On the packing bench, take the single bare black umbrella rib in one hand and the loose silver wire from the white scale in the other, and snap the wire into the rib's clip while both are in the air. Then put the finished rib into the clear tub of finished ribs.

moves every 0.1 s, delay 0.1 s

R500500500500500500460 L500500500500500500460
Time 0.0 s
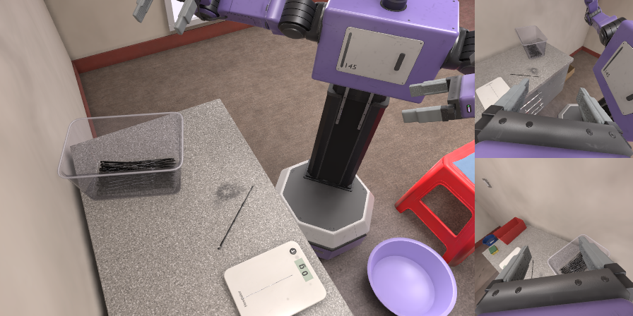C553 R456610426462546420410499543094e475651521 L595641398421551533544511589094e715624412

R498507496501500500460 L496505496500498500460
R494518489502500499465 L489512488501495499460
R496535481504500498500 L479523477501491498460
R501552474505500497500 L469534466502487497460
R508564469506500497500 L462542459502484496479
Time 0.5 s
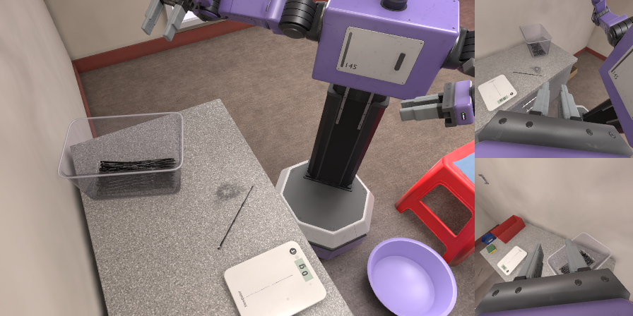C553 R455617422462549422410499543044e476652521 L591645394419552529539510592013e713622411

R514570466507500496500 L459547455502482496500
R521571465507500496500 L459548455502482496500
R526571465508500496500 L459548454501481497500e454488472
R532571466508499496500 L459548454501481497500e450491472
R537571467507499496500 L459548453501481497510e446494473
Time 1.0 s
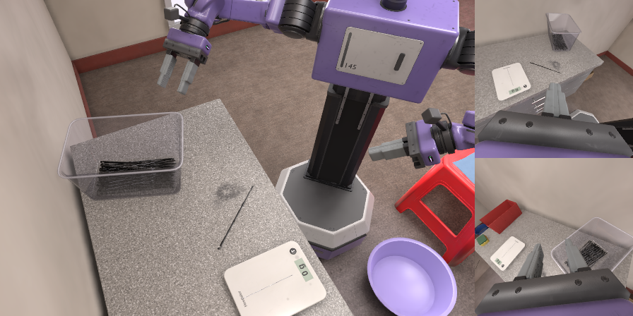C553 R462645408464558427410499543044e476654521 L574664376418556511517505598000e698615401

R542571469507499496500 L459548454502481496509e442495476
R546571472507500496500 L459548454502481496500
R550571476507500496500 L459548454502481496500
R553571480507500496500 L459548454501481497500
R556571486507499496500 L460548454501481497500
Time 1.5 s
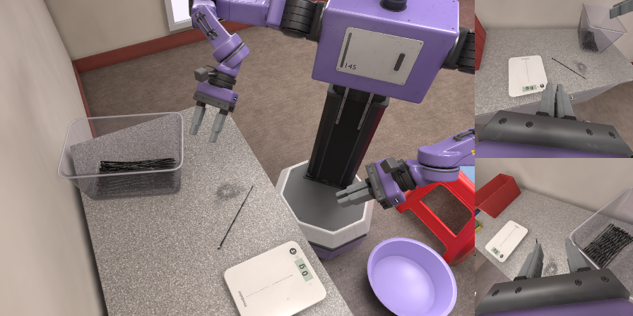C553 R480674396468567434410500543044e473648514 L558684357421560492492501600008e675614390

R558571491508499496500 L460547454501481496500
R559571496508499496500 L460547454502481496500
R558571501508500496500 L460547454502480496500
R552568505506500496500e502496444 L462546458501483497500
R542563509505500497500e503505453 L464543465500486498500
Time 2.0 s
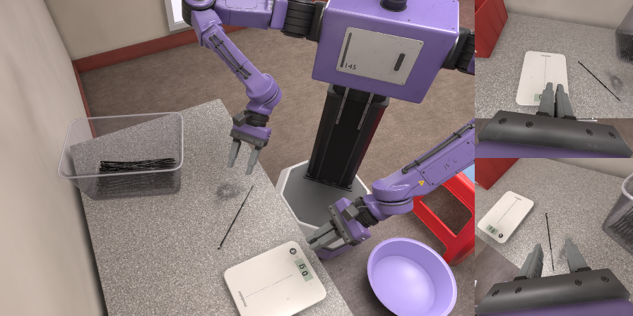C553 R503703394471576441410499543044e471639494 L542703338429565475466500594008e646621386

R529552512504499497500 L469537475500491499500
R516541515 L474530484
R507527513 L482521491
L490512496
R501505504
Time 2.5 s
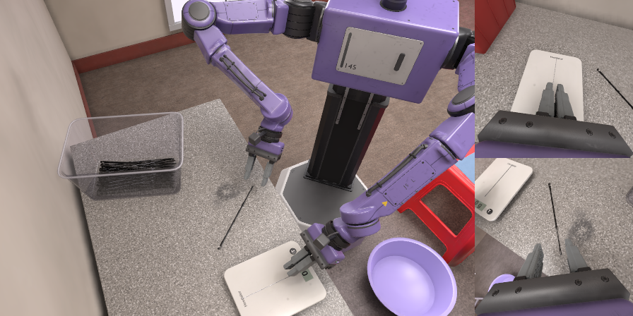C553 R512722398474579445409500542044e472642481 L531717329432566468457500590008e628636388

hold
hold
hold
R497504497500500500476 L495503498
R494507494 L490507496
R491512490 L485512494
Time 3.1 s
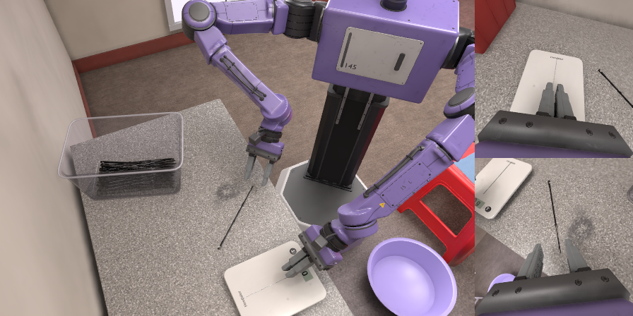C553 R512722399474579444409500542042e472642481 L530718329432566468457500590008e626638388

R489514488 L482514492500501500500
R488516487 L480515491
R488516487500501500500 L480515491
R491513490 L485513494
R494510493 L490511496
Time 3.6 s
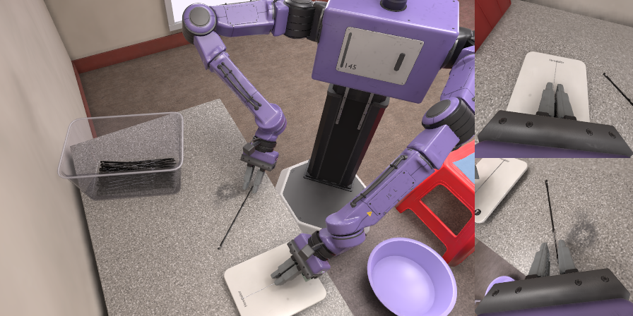C553 R508728394474579445409500542020e472644478 L523723326432567469458500591008e619651392

R498508496 L495508498
R499506498 L498506499
R500504499 L499504500
R500503500 L500504500
hold
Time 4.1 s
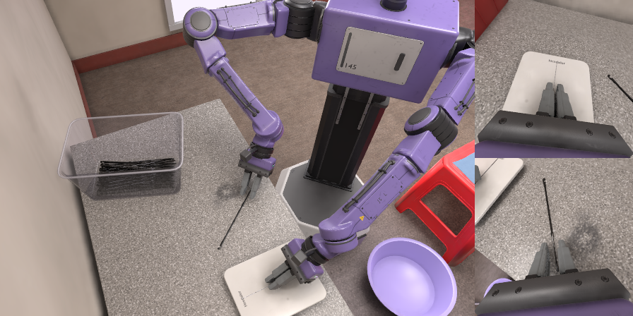C553 R507732392474579445410500543020e473645476 L521727325432566469458500591008e615661396

L500501500
hold
R500502500500500500480
hold
hold
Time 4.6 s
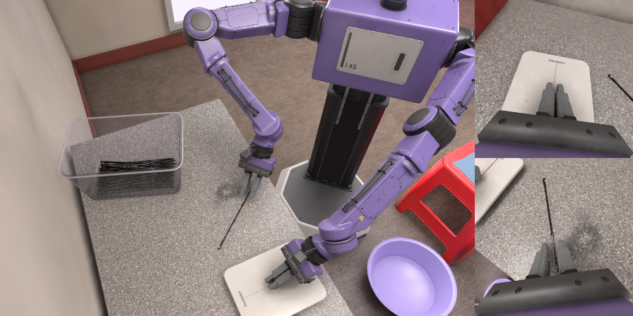C553 R507732392474579445410500543006e473645476 L520727325432566468458500591008e615661397

hold
R500502500
hold
hold
L500501499500500500497
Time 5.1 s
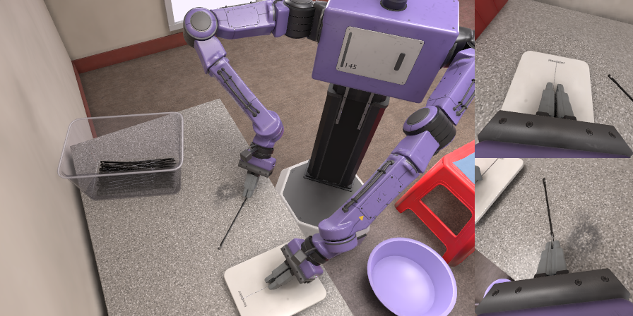C553 R507732392474579444410500543002e473645476 L520727325432566468458500591008e615661397

hold
hold
L500501500
hold
hold
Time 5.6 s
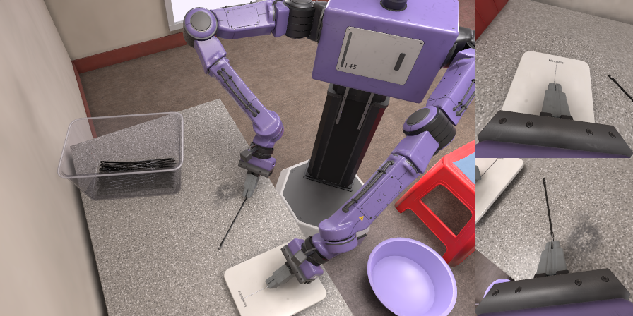C553 R507732392474579444410500543002e473645476 L520727325432566468458500591001e615662397

hold
R500490500 L500490500
R500476500500499500500 L500478501
R498457499500494500500 L500460506500503500500
R497445501500487500500 L500448514500507500500e518445485
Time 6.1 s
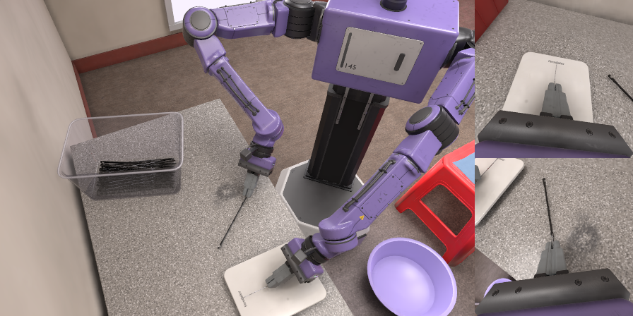C553 R507730392474579445410500543002e473644477 L520725325432566468458500591001e616658395

R494447502500479500500 L501441525500512500500e524444484
R492455503500472500500 L499440535500516500500
R491465503500468500500 L499442540500518500500
R491468503500466500500 L498443542500520500500
R491470503499466500500 L499444543500520500500
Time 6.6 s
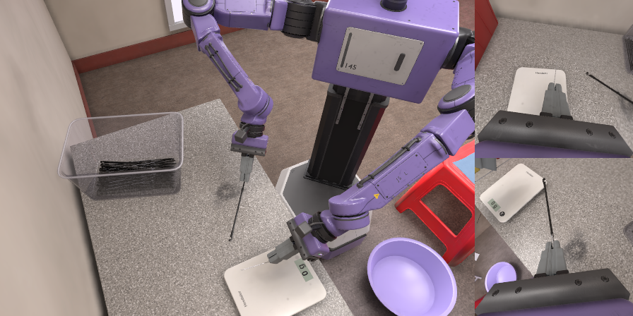C553 R504710393490579440401500515002e471642496 L520703334428566479472500596001e624636390

R491470504499466500500 L500444543501521500500
R492471504499466500500 L500447547501522500500
R491471505500465500500 L500451551501524500500
R491471505500465500500 L500461557500527500500
R491470506500465499500 L501471561500529500500e512495497
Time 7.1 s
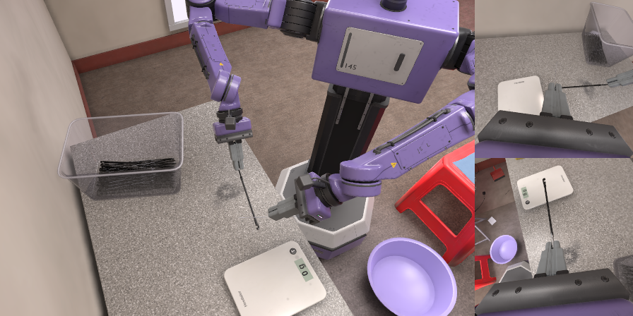C553 R500699395519579442405499469002e472646508 L520681352425566500500500600001e633622390

R491470506499465499500 L502480565500531500500
R491470507499465499500 L502486565501531500500
R492472507499467500500 L498495559501527500500
R492475507500470500500 L492504550501522500500
R493480505500476500500 L487512536
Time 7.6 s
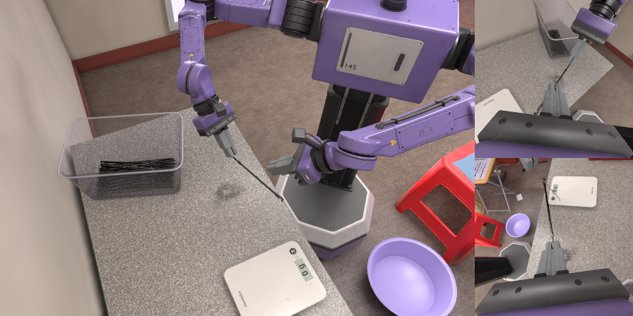C553 R496687397544579457430500428002e471642505 L520672377431566529539500592001e635621389

R494485504500482500500 L485516523501507500500
R497491502500489500500 L489513511
hold
L498502502500500501500
R501499501500499500500 L500500501
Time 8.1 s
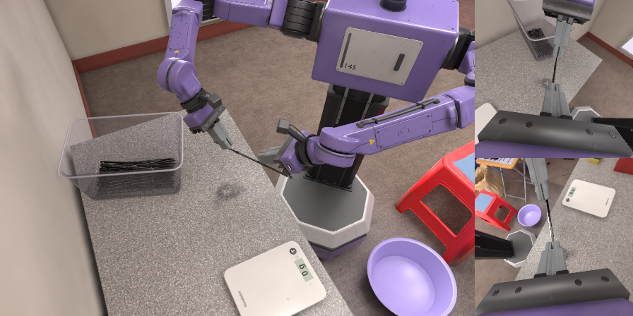C553 R494681399553579469450500414002e471638500 L515677387435566538550499587001e630625390

hold
hold
hold
L500501499
L500503499
L500504499
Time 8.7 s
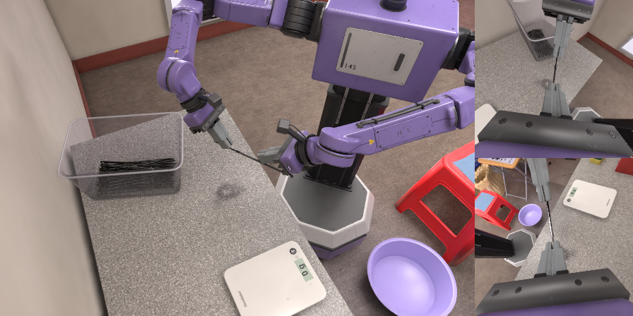C553 R494681399553579469450500413002e471638500 L515677387435566538550500587001e630625390

L500505500
L500504500
hold
L501502500
R500500500
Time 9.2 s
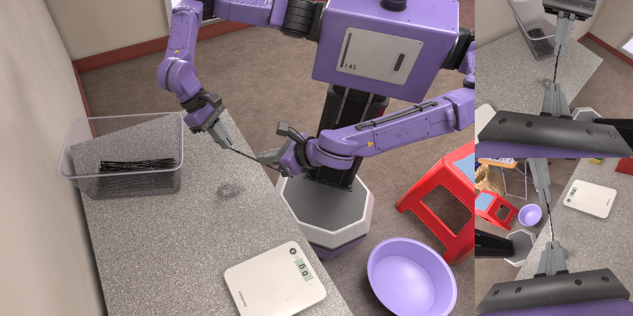C553 R494681399553579469450500413002e471638500 L515679387435566538550500587001e629626390

hold
hold
L500500500500500500527
hold
hold
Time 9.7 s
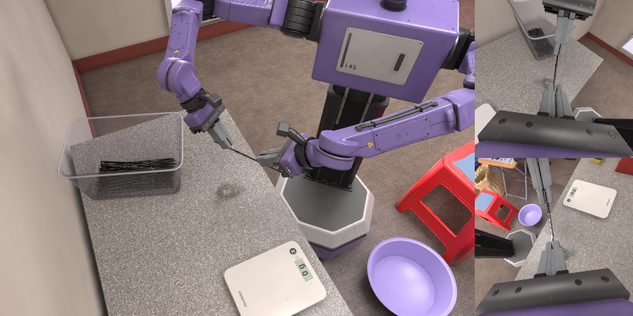C553 R494681399553579469450500413002e471638500 L515679387435566538550500587022e630626390

hold
L500500500499500500500
L501500501493500503500
L501500502486500507500
L502500503477500512500
L502501503470500515500
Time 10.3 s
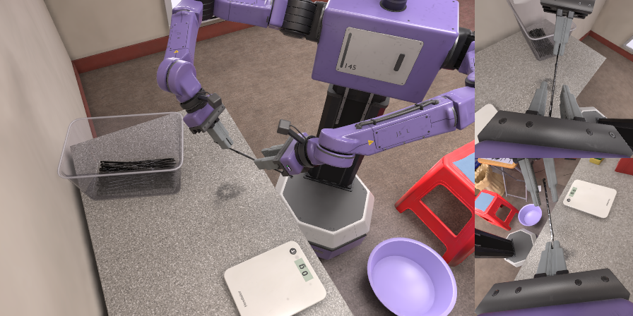C553 R494681399553579469450500413002e471638500 L515679387433566534550506586028e631624390

L501502503466499517500
L500504502464499518500
L497505502464499519500
L495506501465499519500e481470528
L494506499465498519500e469472536
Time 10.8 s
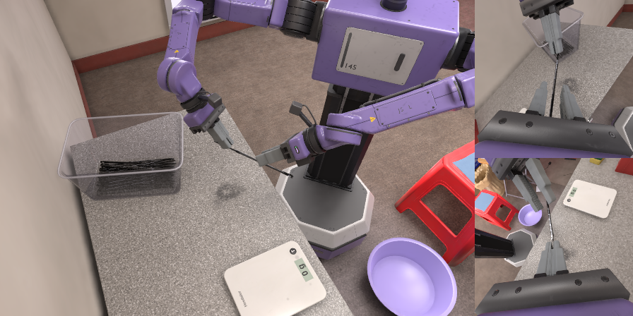C553 R494681399553579469450500413002e471638500 L515681388419558504542554572028e635612394

L493504498465498520500e460478541
L494503497465498520500e461492534
L494501495465499520500e469508517
L495500495467499519500e479522499
L496499495470499518500e487529487
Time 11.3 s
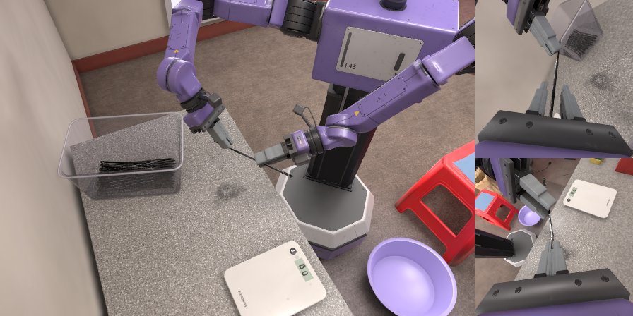C553 R494681399553579469450500413002e471637500 L512683388407530481522591536028e621606407

L498498497475499516500e493531483
L499498498480499513472e497528483
L500498499487499509500
hold
hold
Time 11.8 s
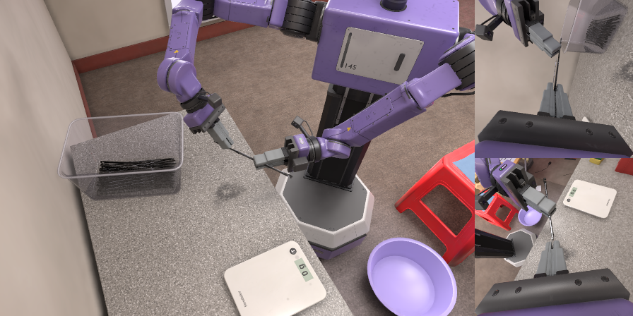C553 R494681399553579469450500413002e471637500 L511682387403502474502600502005e618617401

L500500500499500500500
hold
hold
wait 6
L500500500500500500510
hold
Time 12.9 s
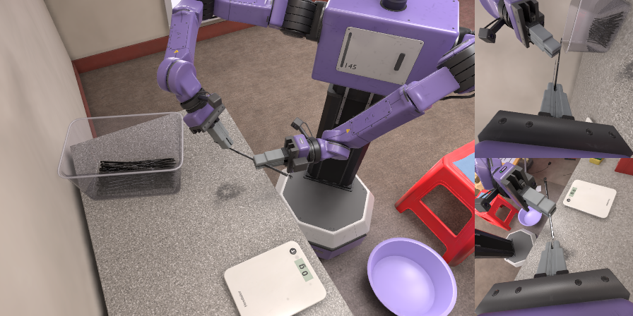C553 R494681399553579469450500413002e471637500 L511682387403500474500600500004e618618401

hold
hold
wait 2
L500500500500500500493
hold
hold
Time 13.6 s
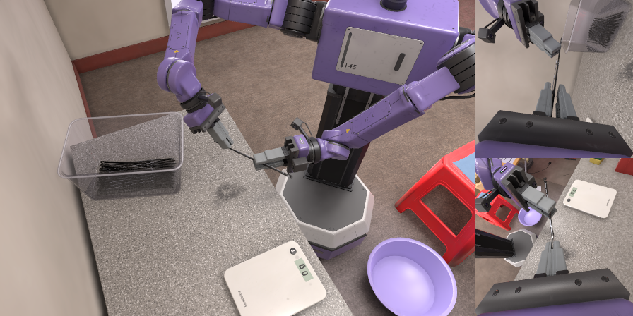C553 R494681399553579469450500413002e471637500 L511682387403500474500600500006e618618401

hold
hold
hold
L501500500500500500497
hold
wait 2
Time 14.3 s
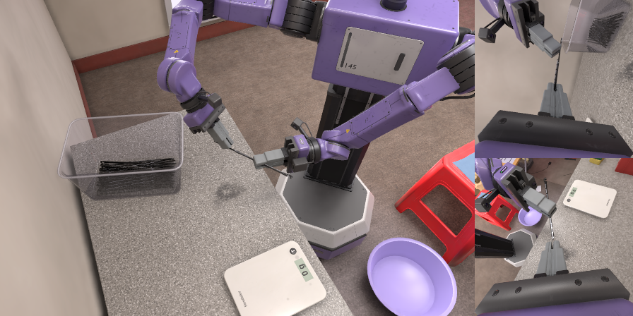C553 R494681399553579469450500413002e471637500 L511682387403500474500600500005e618618401

hold
L500500500500500500506
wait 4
L501499500500500500525
hold
hold
L500500500
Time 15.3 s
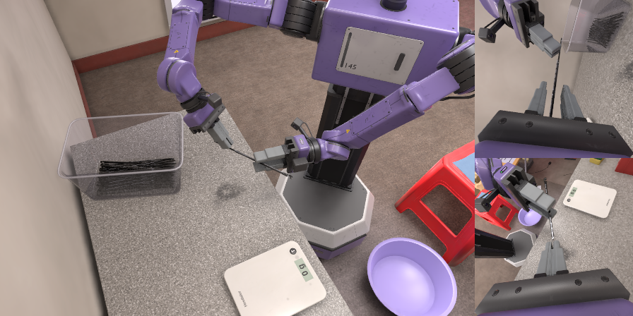C553 R494681399553579469450500413002e471637500 L511682387403500474500600500030e618618401

L502500500502500498500e506499496
L508501502506500496500e515498490
L516500503513500492500e527492486
L525500506520499489500e535483487
R499499500500503501500 L532499505526498487500e540477490
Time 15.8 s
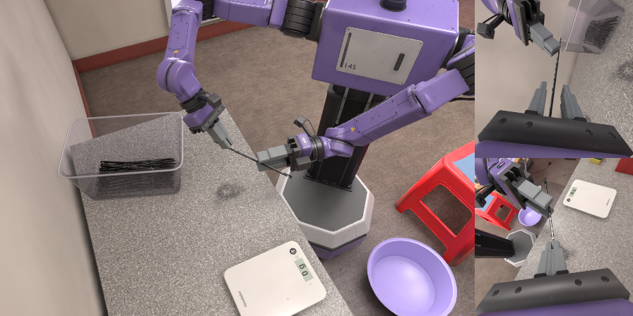C553 R494681399554579469450500413002e471637500 L513682387404507474505599509030e622617398

R494498500501508501500 L535499503529496488500e541476493
R486497501502515501500 L534497500531494490500e541479495
R477496501504523502500 L533496496532491492500e539483496
R471495501505530502500 L532495492532489494500e538485497
R468494501505533503500 L532494490532488495500e537486499
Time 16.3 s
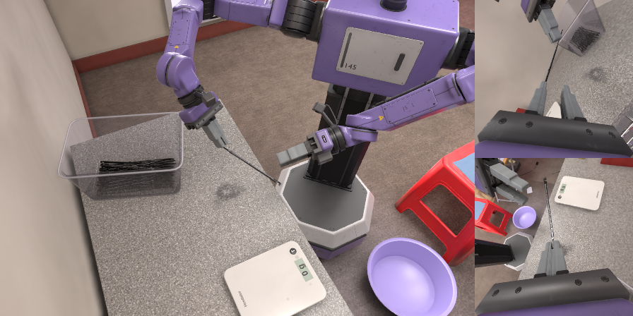C553 R489680399546581463436501423002e471639502 L527682387408532475516586549030e638608395

R467494502505535503500 L531494490531488495500
R467493503505535503500 L531494490531488495500
R466493503506535503500 L531494490531487495500
R466493503506535502500 L531494490531487495500
R466494504506535502500 L531493490531487495500
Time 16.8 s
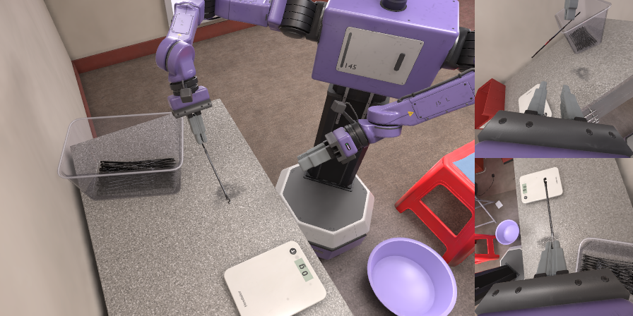C553 R476677400522585452407503463002e472643509 L540679383415548477509555583030e652603396

R466494504505535502500 L531493491531487495500
R466494505505535502500 L530493491530487496500
R466494506506535501500 L528494492528488496500
R467493506506535499500 L524495493525490496500
R467493506506535498500 L519495494520492497500
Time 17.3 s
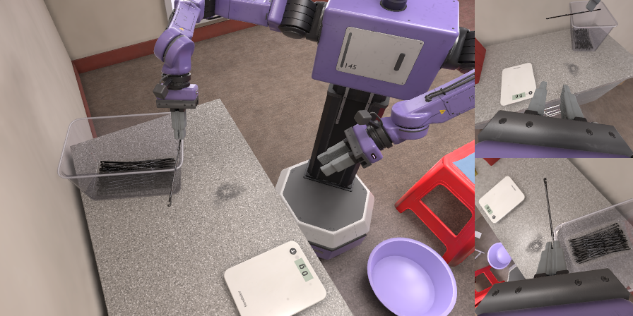C553 R462675402497589455401502511002e472642509 L552677380422560486495516599030e663596401

R468494506505535498500 L514497496514495498500
R468494506505535497500 L508498498
R469494507505535497500 L504500499503499499500
R469493507505535496500
R469493507505535497500 L500500500
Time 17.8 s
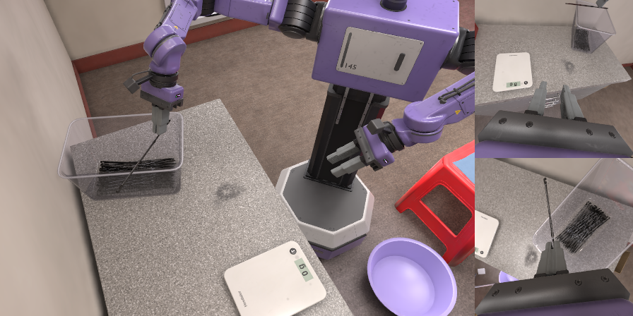C553 R449672404481593467418504557002e472637504 L557676379424564492489500599030e665593405

R470493507504535497500
R471494507504534497500e501487479
R474494507504531497500
R478495506504527497500
R482496505503522498500
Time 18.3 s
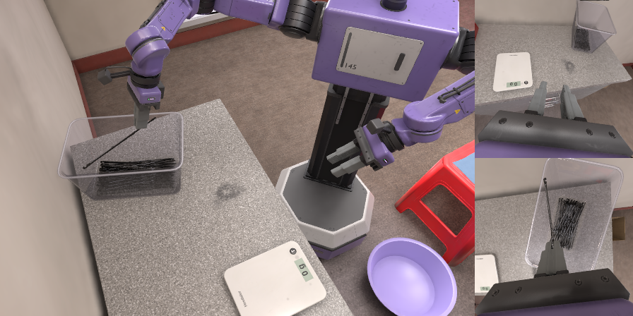C553 R437670407475595484454502589002e472631497 L557676379424564491489500599030e664593405

R487497503502515498500
R493498502501509499500
hold
hold
hold
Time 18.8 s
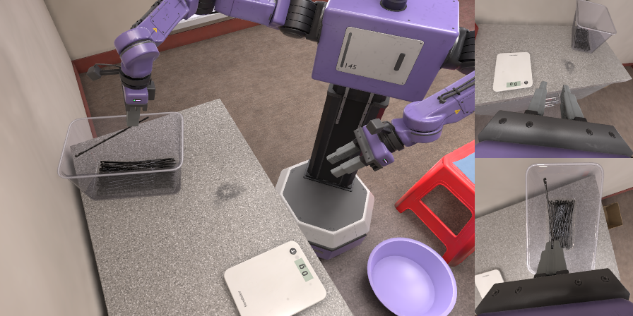C553 R432669408474596491470501595002e473628492 L557676379424564491489500599030e664593405

R501509502500502500500
R502520504501505499500
R504536507501510499500
R505546509501513498500
R505553510501513498500
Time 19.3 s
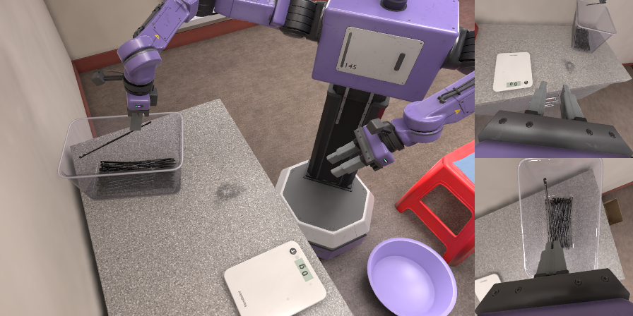C553 R433676409474596493477500597002e473630492 L557676379424564491489500599030e664593405

R505554508501512498500
R504553506
R503551504500505499500
R502547502
R502543501
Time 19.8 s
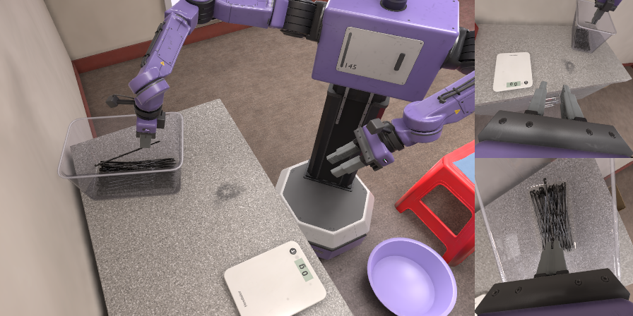C553 R435698412476597498490500599002e471636493 L557676379424564491489500599030e664593405

R504540501500501497500
R507538501500501494500
R509535500500500492500
R509532500500500491500
R507528500500500492500
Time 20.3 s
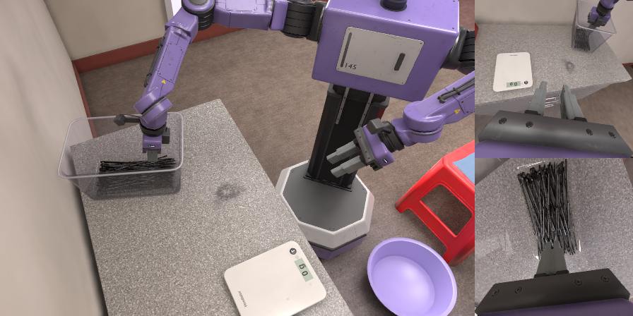C553 R437714412482598498491500600002e471640491 L557676379424564491489500599030e664593405

R505523501501500494500
R503517501500500496500
R503511500500500497500
R502506500
hold
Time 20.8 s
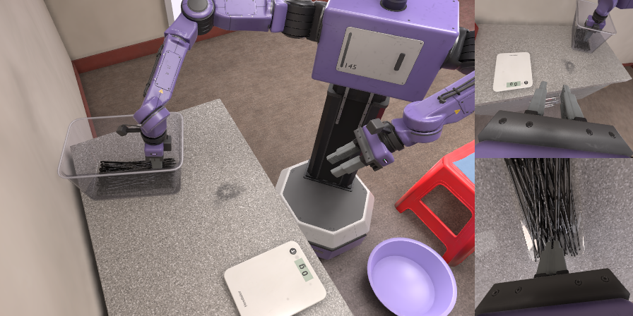C553 R438722412489599499491500600002e471642489 L557676379424564491489500599030e664593405

hold
R500500500
hold
hold
hold
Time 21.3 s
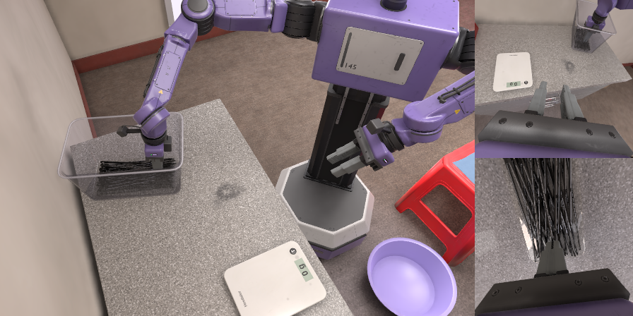C553 R439722413490599499491500600002e471642489 L557676379424564491489500599030e664593405

R500500500500500500520
hold
hold
hold
R499494500500500501500
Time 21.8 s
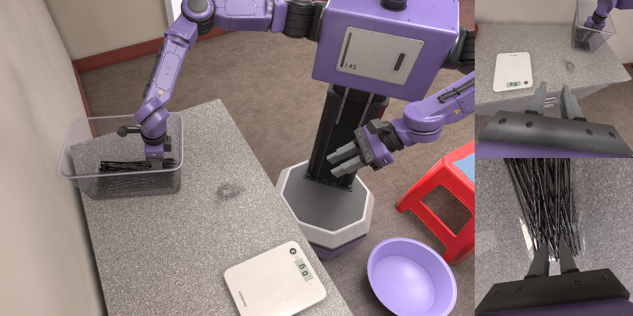C553 R439722412490599499491500600022e471642489 L557676379424564491489500599030e664593405

R496484500500500504500
R493469500500500508500
R490454499499500511500
R490442499499500510500
R493436500499500508500
